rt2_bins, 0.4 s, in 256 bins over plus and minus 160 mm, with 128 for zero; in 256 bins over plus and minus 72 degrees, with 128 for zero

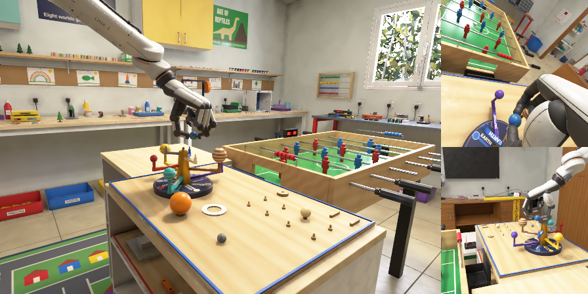R 707 71 940, 1 -1 -100, 84 -54 1, 11, tips 24 43 155, 25 87 156, 9 64 89, -14 61 80, -31 59 72. Base. Camera 292 -677 1101, 56 80 -21, 82 -57 2

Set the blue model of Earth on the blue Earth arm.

0 132 155 113 128 128 131 255 128 128 128 128 128 128 128 128 128 128 128 128 128 128 128 128 128 128
